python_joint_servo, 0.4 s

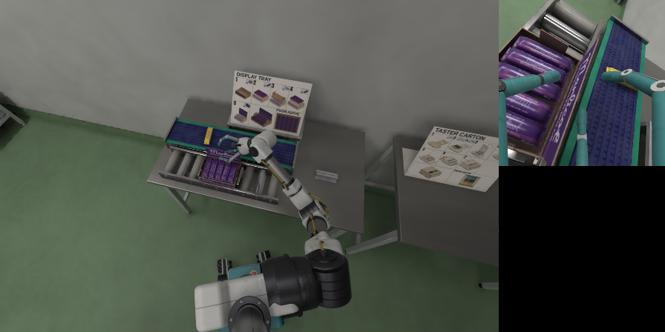R joints 33 20 -33 97 57 -69 61, 675 13 103, 35 67 -66, 90 -43 4, 66, tips 0 -42 199, 33 19 199, -33 19 200. Torso joints 479. Base. Head -10 62. Camera 41 -18 1111, 46 -8 -88, -17 -99 0
arm.servo_j([0.581, 0.350, -0.569, 1.687, 0.991, -1.203, 1.063])
arm.gripper.move(0.066)
arm.move_thumb(0.000, -0.042, 0.199)
arm.move_index(0.033, 0.019, 0.199)
arm.move_middle(-0.033, 0.019, 0.200)
torso.move(0.479)
base.move(0.000, 0.000, 0.000)
head.move(-0.173, 1.083)

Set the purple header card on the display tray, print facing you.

arm.servo_j([0.590, 0.365, -0.557, 1.721, 1.002, -1.231, 1.086])
arm.gripper.move(0.070)
arm.move_thumb(0.000, -0.041, 0.200)
arm.move_index(0.035, 0.020, 0.199)
arm.move_middle(-0.036, 0.021, 0.200)
head.move(-0.172, 1.083)
